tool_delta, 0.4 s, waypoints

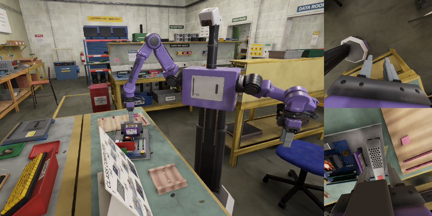R -222 483 1153, 0 100 0, -11 0 99, 51. L 548 424 704, 0 100 0, -31 0 -95, 33. Base. Camera 599, -1 34 94, 100 2 0

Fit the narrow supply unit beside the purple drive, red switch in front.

R474570430500500500535 L500500500
